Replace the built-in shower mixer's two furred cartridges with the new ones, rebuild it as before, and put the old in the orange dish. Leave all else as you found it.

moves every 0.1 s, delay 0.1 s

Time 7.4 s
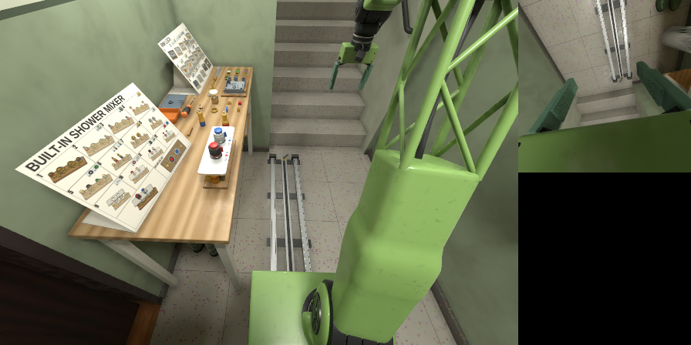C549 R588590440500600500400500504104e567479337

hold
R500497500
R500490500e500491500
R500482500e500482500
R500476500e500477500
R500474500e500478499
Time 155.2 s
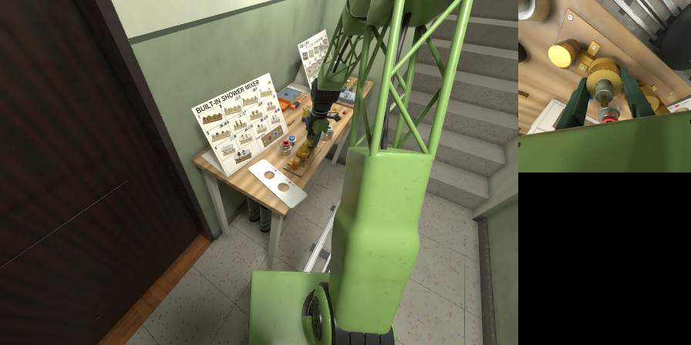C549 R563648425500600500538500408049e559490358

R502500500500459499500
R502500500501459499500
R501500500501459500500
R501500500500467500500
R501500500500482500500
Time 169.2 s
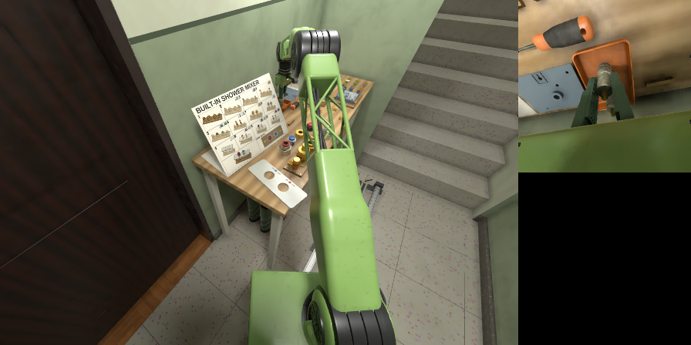C549 R537648523500600500442500418021e543551412

hold
hold
R500500500
hold
R500501500500500500519
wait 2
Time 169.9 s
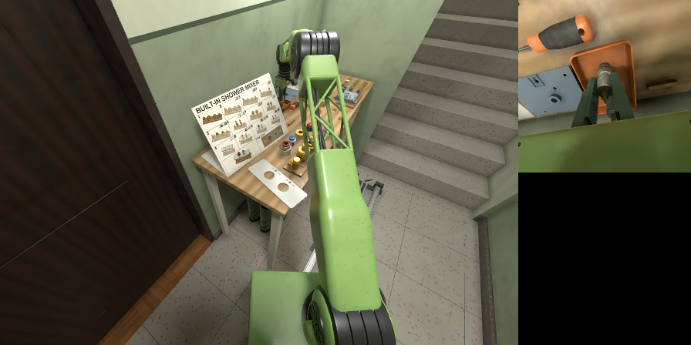C549 R538650523500600500442500418027e543552413

hold
R500498500
R500490500
R500481500
R500471500
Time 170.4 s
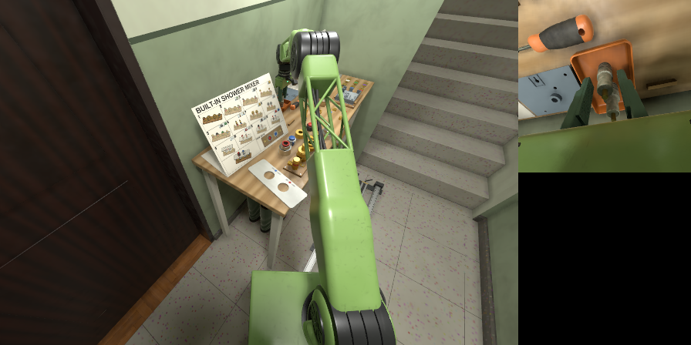C549 R538647523500600500442500418040e543551412

R501466497
R511466486
R522472473
R531480462
R535490457
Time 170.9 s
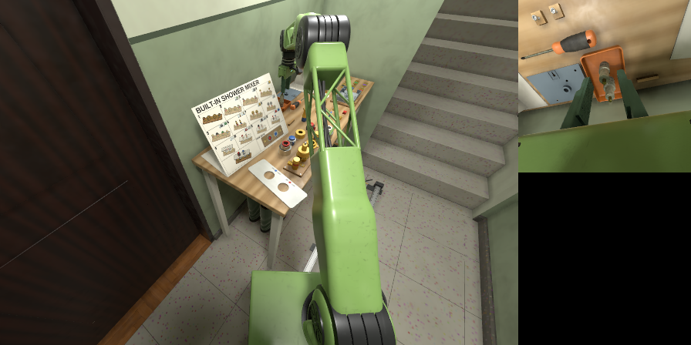C549 R544631515500600500442500418040e548534402

R537497454
R536502455
R533506459
R528511465
R520515475
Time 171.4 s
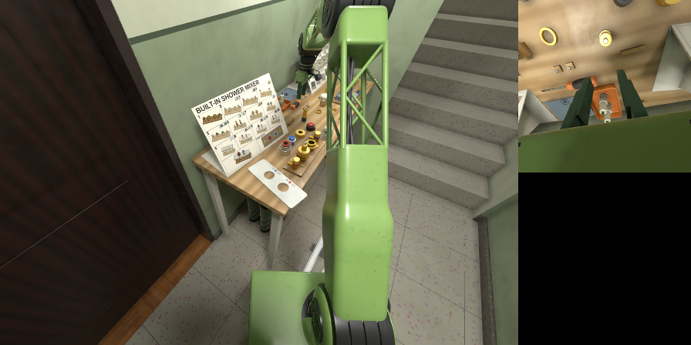C549 R562632492500600501442501418040e558516388

R512515484
R506510493
R502503498
hold
hold
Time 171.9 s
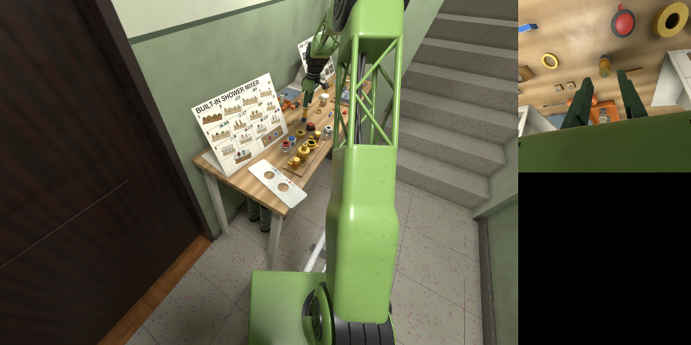C549 R566637486500600500442500418040e560515386

R500508500
R500518500
R500525500
R500526500
R500522500
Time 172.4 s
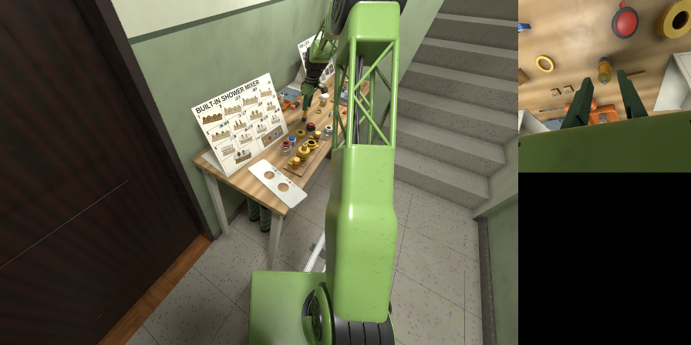C549 R566644486500600500442500418040e560519390

R500516500
R500507500
R500503500
hold
hold
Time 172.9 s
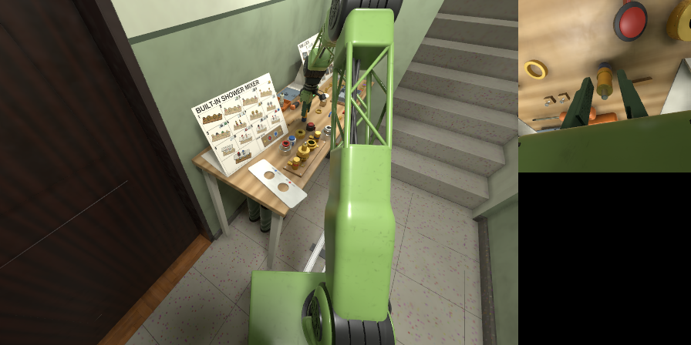C549 R566650486500600500442500418040e560521391

R500500500500500500460
hold
hold
hold
hold
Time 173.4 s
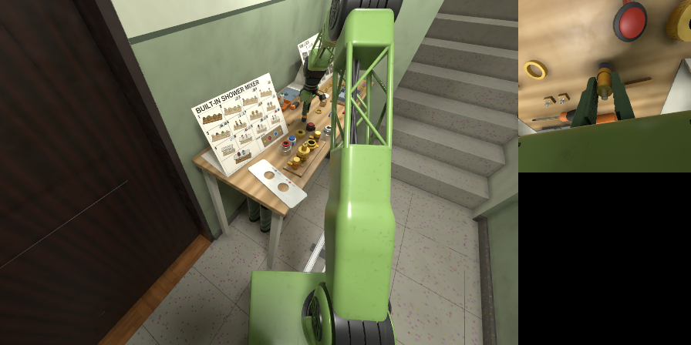C549 R566650486500600500442500418022e560521391

hold
R500499500
R500495500
R500489499
R500478492
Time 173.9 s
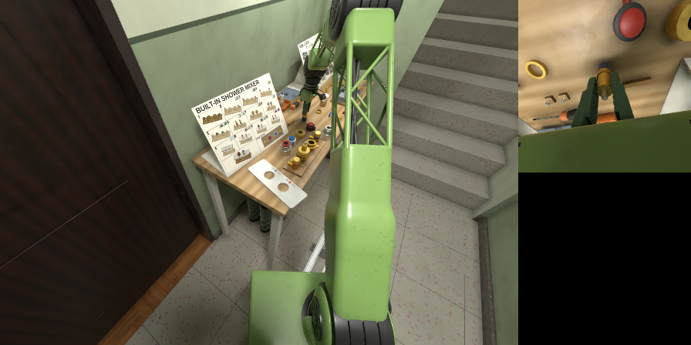C549 R566648486500600500442500418021e560520391

R499469482
R499464466
R498467453
R498472444
R497477441
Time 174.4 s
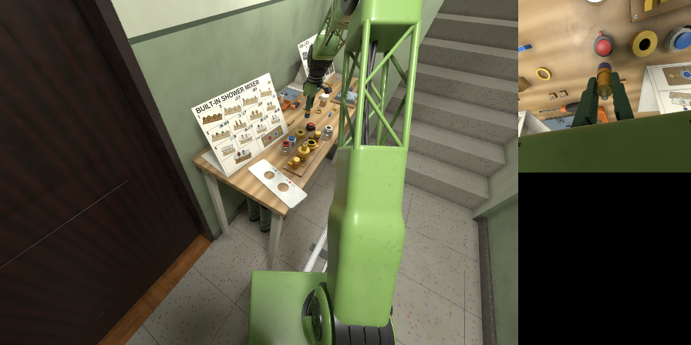C548 R566632467500600501442501418021e559502373

R497483439
R498486438
R498492438
R498498440
R498507451
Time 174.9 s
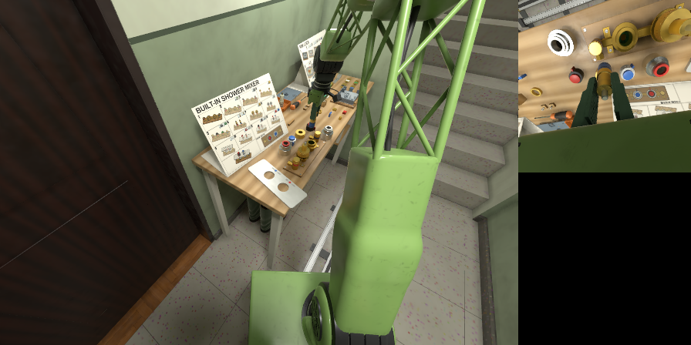C549 R564627435500600501442501418021e558485349

R498515464
R499518481
R500514494
R500508500
hold
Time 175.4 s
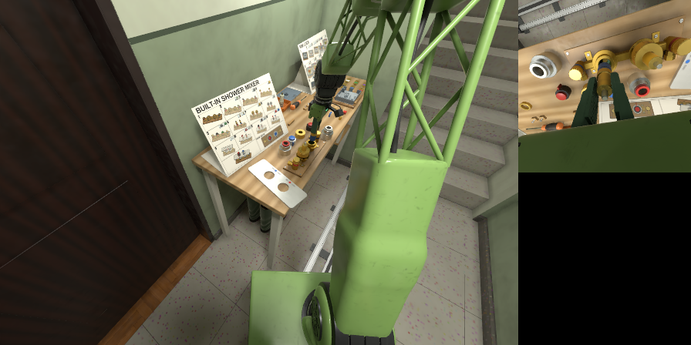C549 R564634425500600500442500418021e558484348

hold
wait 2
R500501500
R500502500
R500503500
R500504499
